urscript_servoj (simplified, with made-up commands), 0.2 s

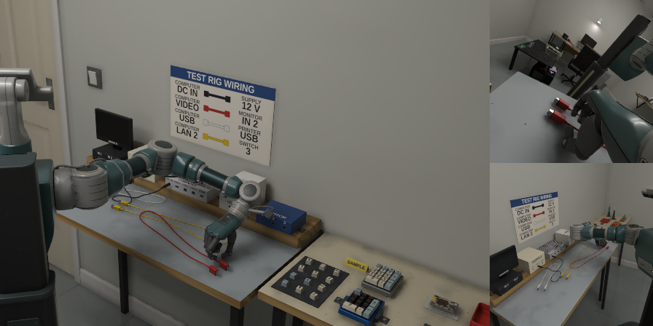R joints 84 38 105 91 46 97 -66, 34 -524 16, -18 20 -96, -45 86 26, 9, tips 18 29 107, 18 64 108, 6 43 74, -10 40 67, -22 39 60. Torso joints 592. Base. Camera -1261 -199 903, 88 -27 -39, -27 -96 5
servoj([1.4628, 0.6591, 1.8262, 1.5967, 0.8098, 1.7007, -1.1448])
rq_move(230)
set_thumb([0.018, 0.029, 0.107])
set_index([0.018, 0.064, 0.108])
set_middle([0.006, 0.043, 0.074])
set_ring([-0.010, 0.040, 0.067])
set_little([-0.022, 0.039, 0.060])
set_torso([0.592])
set_base([0.000, 0.000, 0.0000])

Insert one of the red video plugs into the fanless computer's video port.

servoj([1.4422, 0.6623, 1.8637, 1.5974, 0.8286, 1.6724, -1.1281])
rq_move(231)
set_middle([0.007, 0.043, 0.074])
set_base([0.000, 0.000, -0.0002])
